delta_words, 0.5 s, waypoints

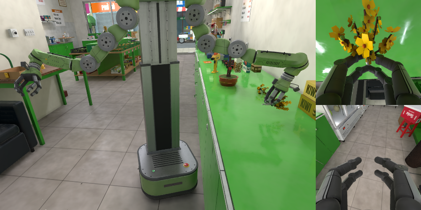R -705 282 907, 4 60 -80, -100 -4 -8, 30, tips 18 -23 147, 18 22 147, -18 23 146, -18 -23 146. L 630 438 990, -35 93 12, -32 0 -95, 6, tips 19 10 144, 18 -11 145, -18 -4 145, -18 5 145. Base. Camera 523, -2 39 92, 100 5 0

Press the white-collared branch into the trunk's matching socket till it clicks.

R right 0 open 1t500501499i500500500m500500500r500500500 L up 82 near 2 close 6t499465475i501548459m500547454r500454456 B500500500
